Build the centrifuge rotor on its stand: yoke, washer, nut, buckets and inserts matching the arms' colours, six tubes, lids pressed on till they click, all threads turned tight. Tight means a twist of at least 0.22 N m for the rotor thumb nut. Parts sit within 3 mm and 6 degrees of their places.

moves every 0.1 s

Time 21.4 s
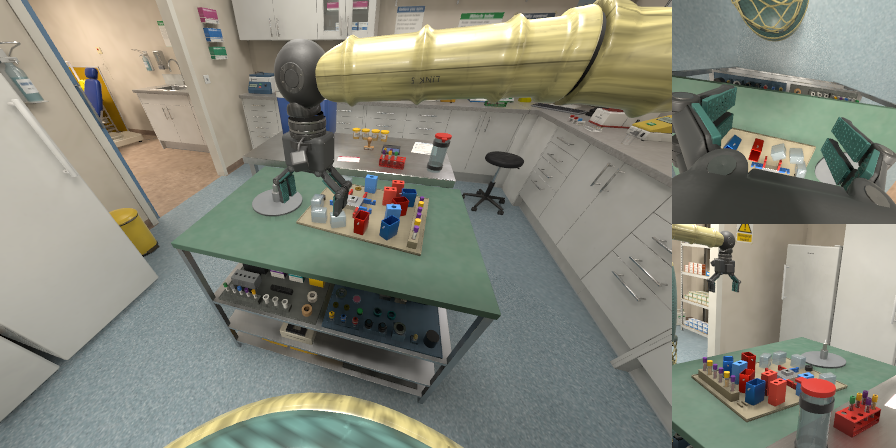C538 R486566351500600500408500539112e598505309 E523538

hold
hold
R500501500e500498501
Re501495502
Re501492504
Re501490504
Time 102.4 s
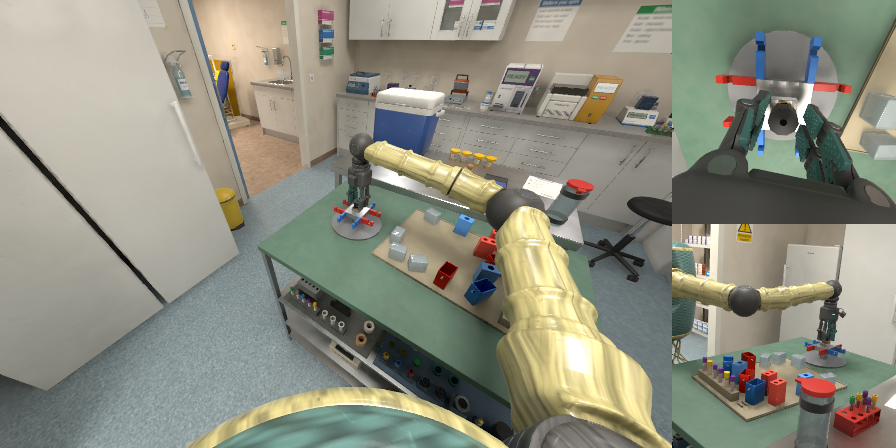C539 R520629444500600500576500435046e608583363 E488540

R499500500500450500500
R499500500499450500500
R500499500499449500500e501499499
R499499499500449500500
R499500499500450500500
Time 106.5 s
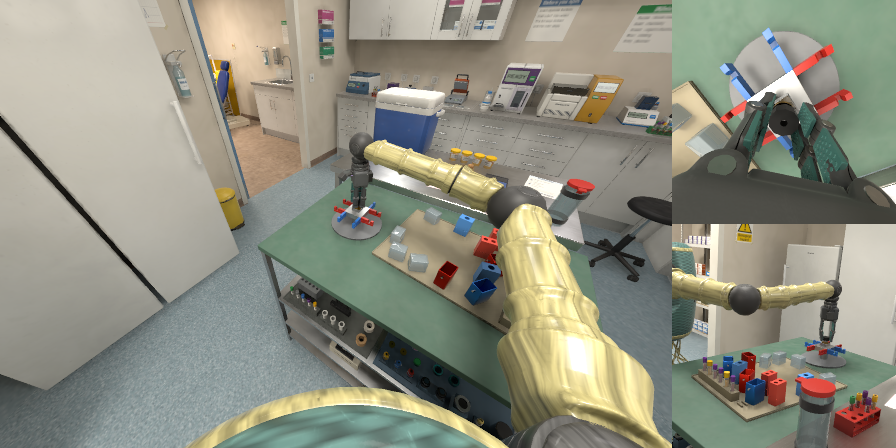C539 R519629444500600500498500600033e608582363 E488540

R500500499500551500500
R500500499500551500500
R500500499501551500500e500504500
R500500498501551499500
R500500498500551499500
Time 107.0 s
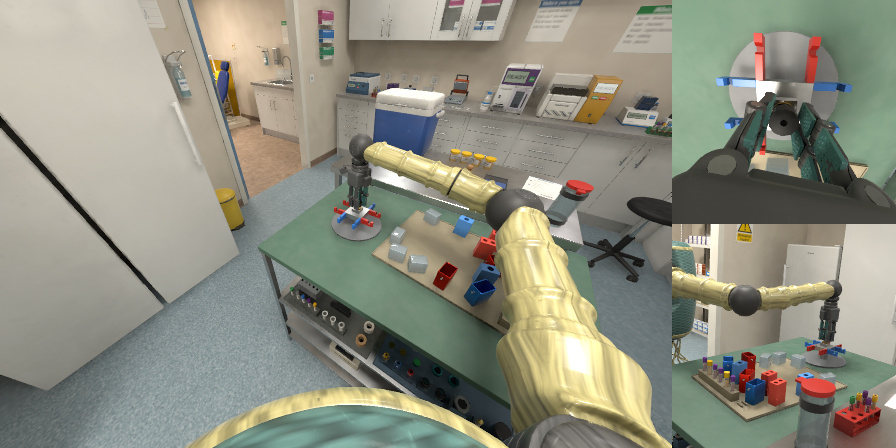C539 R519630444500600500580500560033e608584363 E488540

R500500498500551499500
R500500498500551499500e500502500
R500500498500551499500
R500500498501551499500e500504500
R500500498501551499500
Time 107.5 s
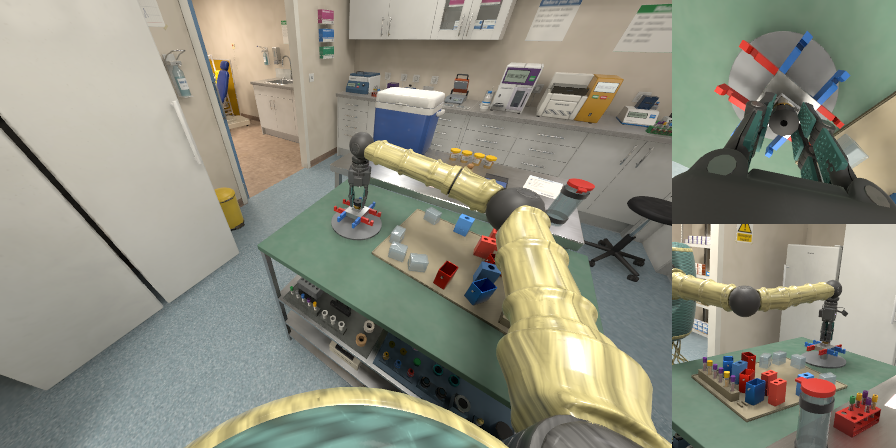C539 R520629444500600500595500470033e608583363 E488540

R500500498500551499500
R500500498500551500500e499501501
R499500498500551500500
R499500498500551499500e498503501
R499500499500551499500
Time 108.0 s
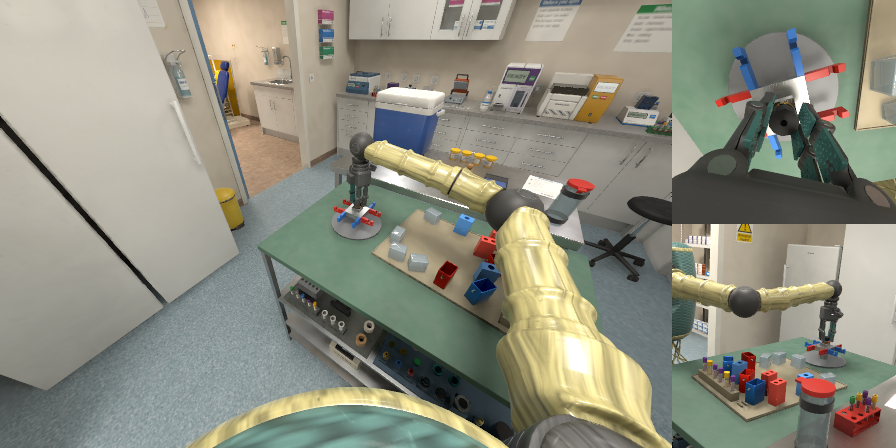C539 R520629444500600500531500405033e608584363 E488540

R499500499500550500500
R499500499500546500500e500502500
R499500499500538499500
R499499499500525500500
R499499499500511500500
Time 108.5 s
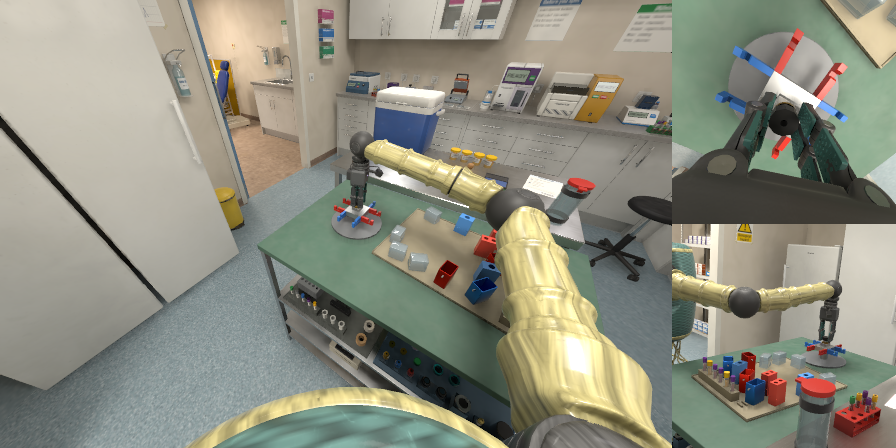C539 R520628444500600500466500406033e608584363 E488540

hold
hold
R499499499500500500513
hold
hold
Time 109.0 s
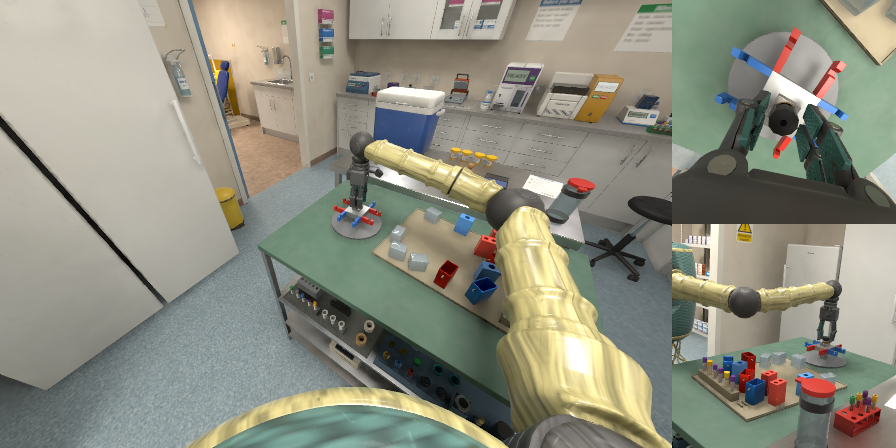C539 R520628444500600500465500406046e608584363 E488540

R499499500
R500500500500497500500
R500500500500485500500
R500500500500472500500e498502501
R499500499500461500500
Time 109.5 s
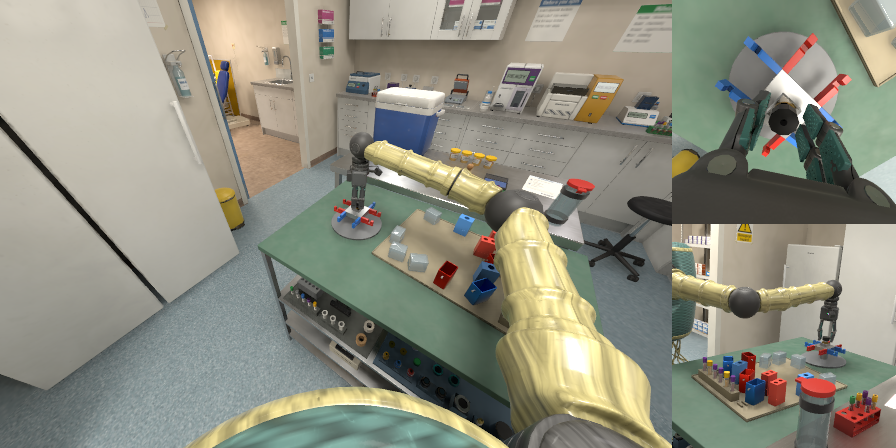C539 R520630444500600500493500400046e607585363 E488540

R499500499500453500500
R500500500500450500500e501498500
R500498500500450500500
R499499500499449500500e498501501
R499498500499449500500
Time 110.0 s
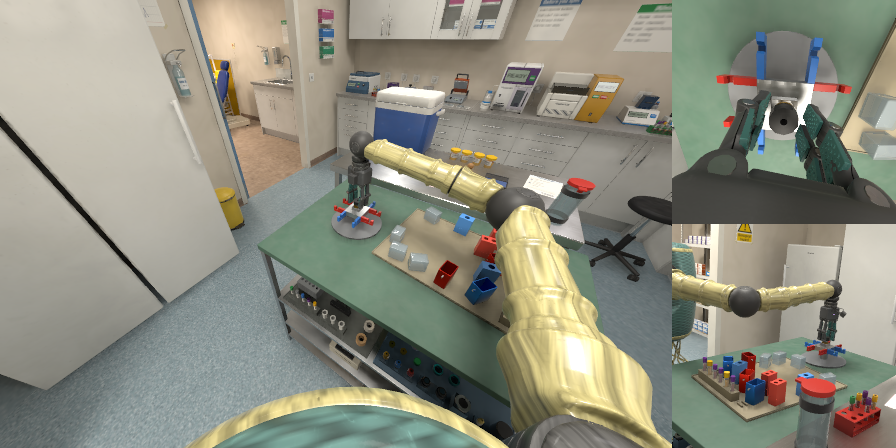C539 R519629444500600500576500435046e607584363 E488540

R499501499500449500500
R500501499500450500500e502499499
R500499499500450500500
R499499500499449500500
R499498500499449500500e498500501
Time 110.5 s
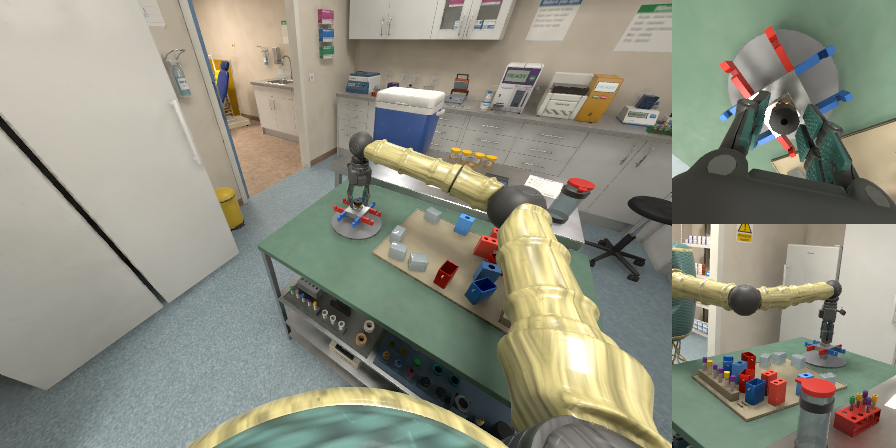C539 R519628444500600500597500524046e608582363 E488540

R499499499500450500500
R500501499500450501500
R500500500499449500500e501500499
R500499500499449500500
R499500500500449500500
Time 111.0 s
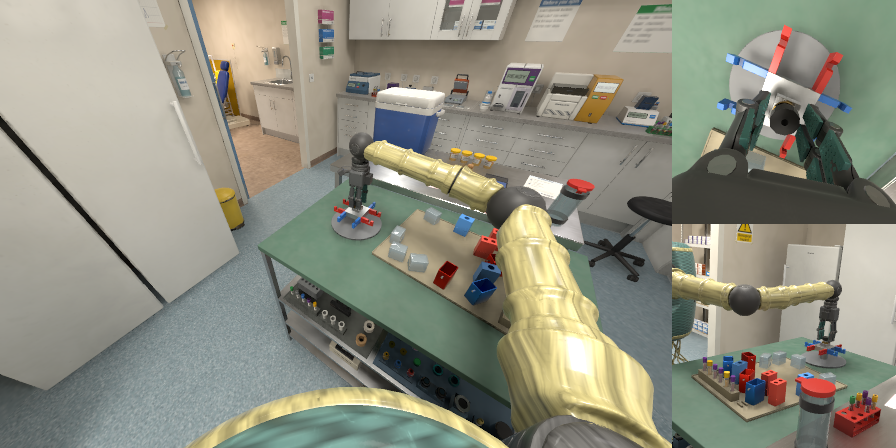C539 R520629444500600500538500593046e608582363 E488540

R499499499500450500500e500501500
R499499499500450500500
R499500500499449500500
R500500500499449500500
R500499499500450500500e499500501
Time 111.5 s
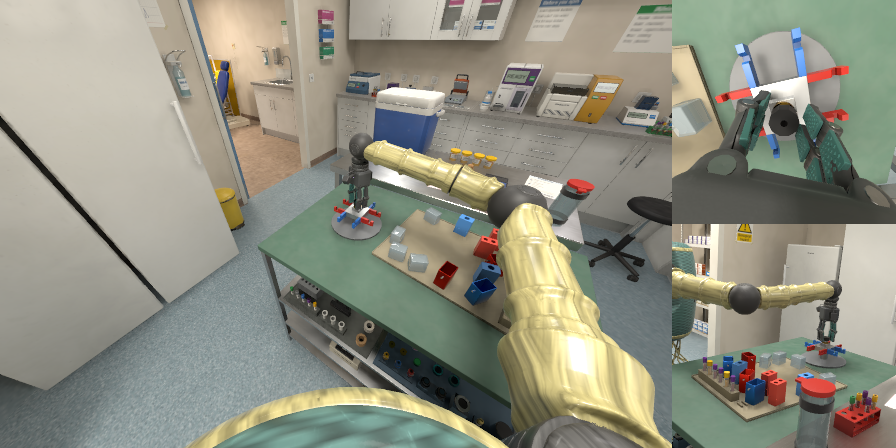C539 R520629444500600500447500585046e608581363 E488540

R500499499500450500500
R499500500499449500500
R499500500499449500500e501500499
R499499500500450500500
R500499499500457500500
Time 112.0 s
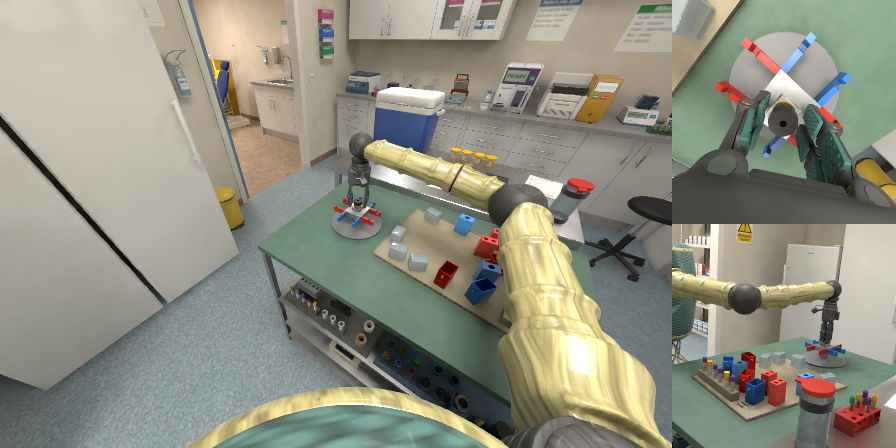C539 R519629444500600500400500509046e608581363 E488540

R499498499500465500500e500500500
R499500499500479500500
hold
hold
hold
R500500500
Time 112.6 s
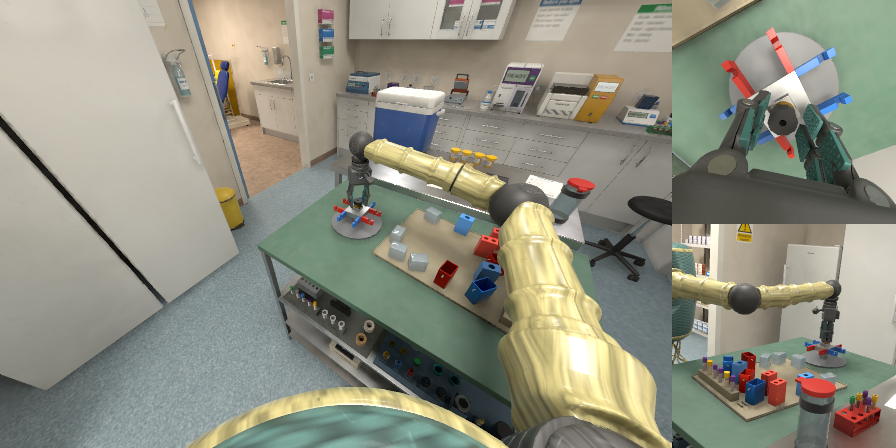C539 R519628444500600500401500484046e608580363 E488540

R500500501500500500481
R500500501
hold
hold
R500500500500502500500
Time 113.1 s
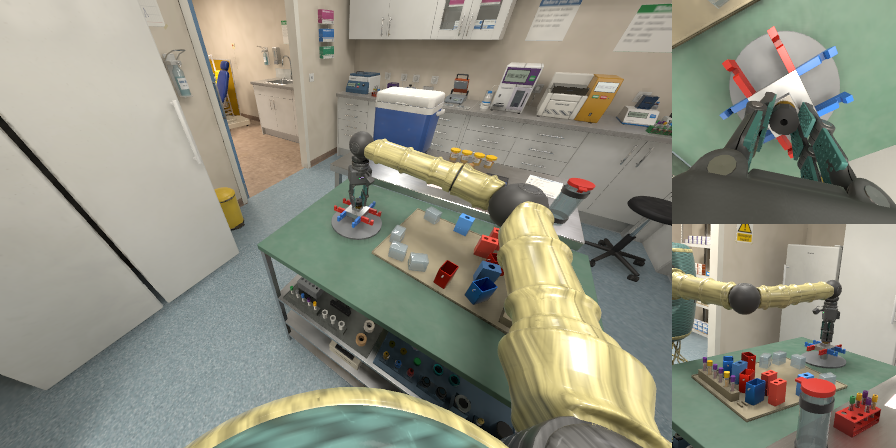C539 R520628444500600500401500483032e608580363 E488540

R500500500500513500500
R500500500500526500500
R500500500500539500500
R500500500500548500500
R500500500500552500500
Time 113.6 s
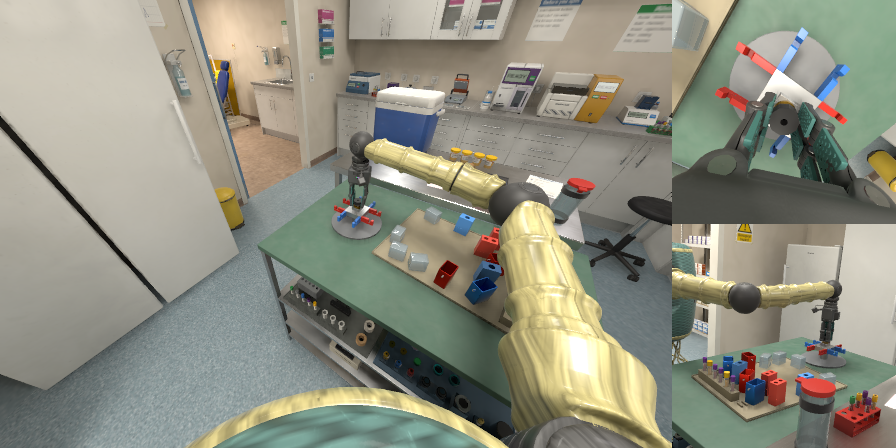C539 R520628444500600500407500537032e608579363 E488540

R500500500501553500500
R500500500501553500500
R500500500501553500500
R500500500501552499500
R500500500501552499500
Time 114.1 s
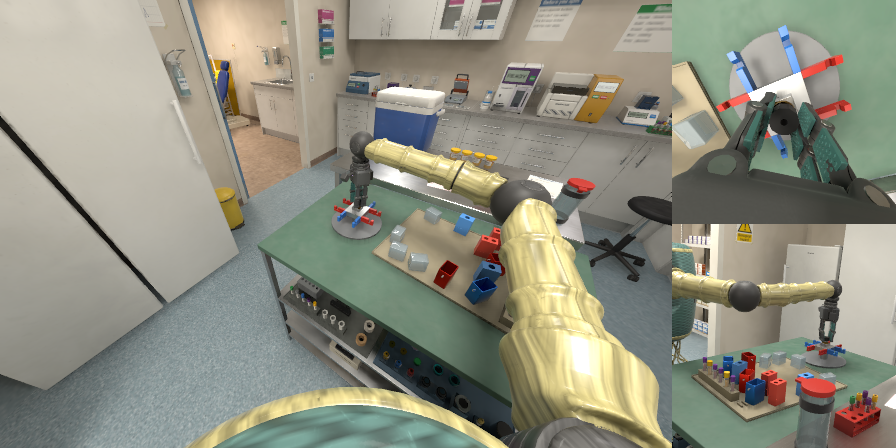C539 R520628444500600500479500598032e608578363 E488540

R500500500501553500500
R500500500501553500500
R500500500501553499500
R500500500501553499500
R500500500501552499500
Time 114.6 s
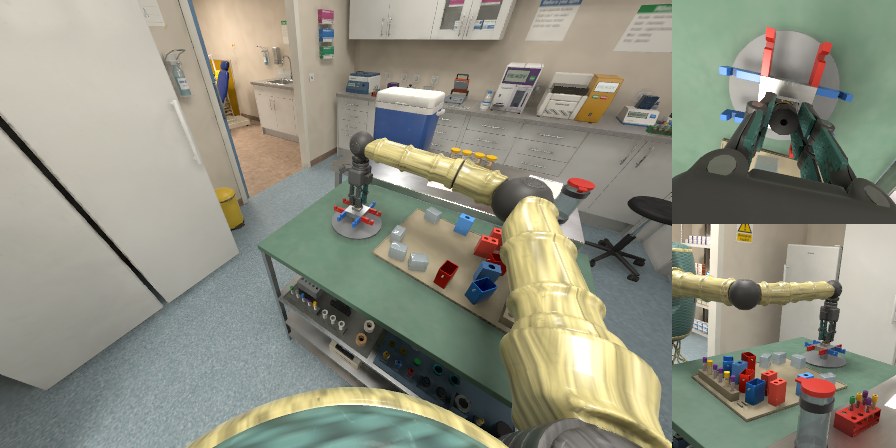C539 R520628444499600500570501571032e608576363 E488540

R500500500501552499500
R500500500501553499500
R500500500501553499500
R500500500501553499500
R501500500500552499500
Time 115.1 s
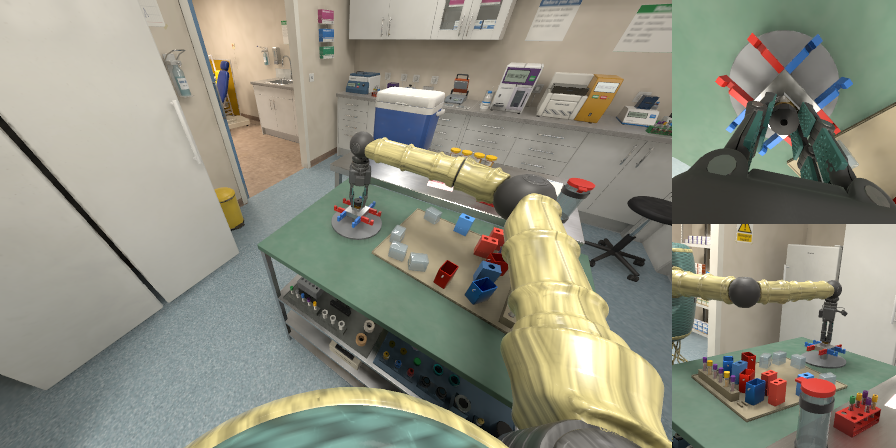C539 R520628444499600500598501482032e608574363 E488540

R501500501500552499500
R500500501500553499500
R500500501500553499500
R500500501500553499500
R501500501500553499500
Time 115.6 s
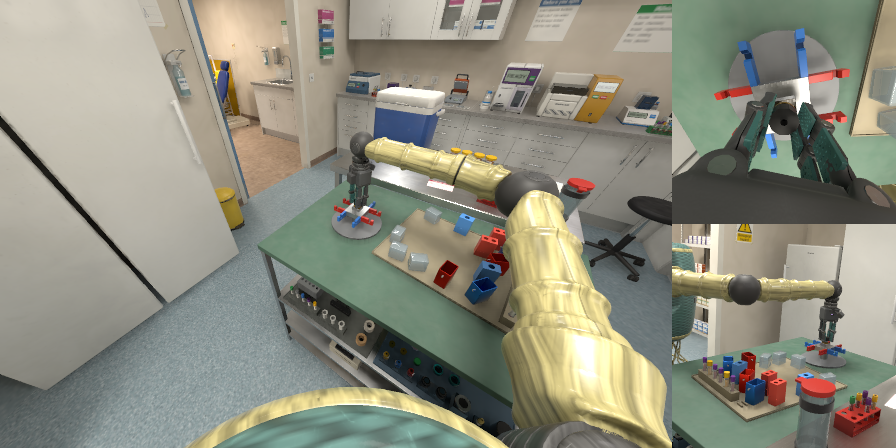C539 R520629444499600500540500408032e608572363 E488540

R501500501500551499500
R501500501500544499500
R501500501500534499500
R501500501500519499500
hold
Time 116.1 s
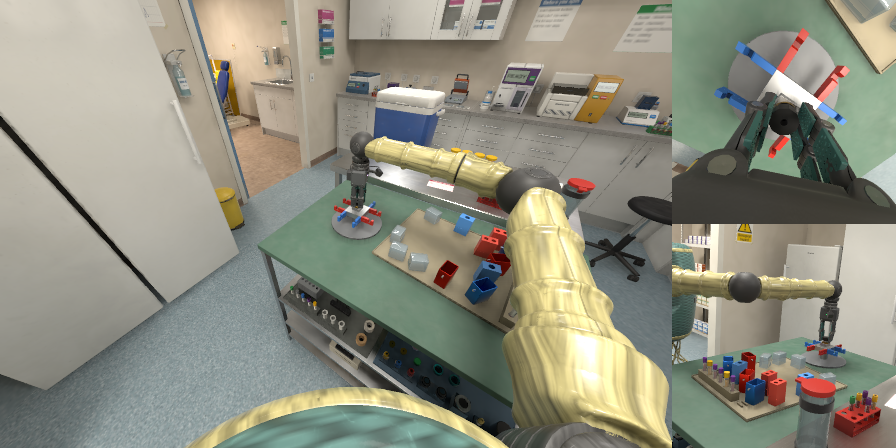C539 R520629444499600499472499404032e608570363 E488540

hold
R500499500
R499499499501500499514
hold
R499499499500500500500
